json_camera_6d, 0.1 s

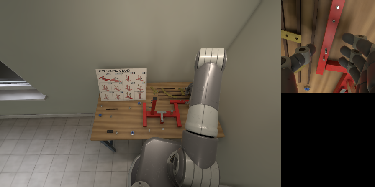R 417 40 1054, -6 59 81, 17 80 -57, 52, tips 0 -39 176, 30 37 178, 0 37 178, -30 37 178. Base. Camera 980, 0 -55 -83
{"arm": {"position": [0.417, 0.040, 1.054], "rotation": [0.983, -0.105, 0.153, 0.174, 0.804, -0.569], "gripper": 0.052, "thumb": [0.000, -0.039, 0.176], "index": [0.030, 0.037, 0.178], "middle": [0.000, 0.037, 0.178], "ring": [-0.030, 0.037, 0.178]}, "base": [0.000, 0.000, 0.000]}

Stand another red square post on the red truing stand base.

{"arm": {"position": [0.419, 0.044, 1.058], "rotation": [0.994, 0.039, 0.106, 0.027, 0.831, -0.556], "gripper": 0.052, "thumb": [0.000, -0.039, 0.176], "index": [0.030, 0.037, 0.178], "middle": [0.000, 0.037, 0.178], "ring": [-0.030, 0.037, 0.178]}, "base": [0.000, 0.000, 0.000]}
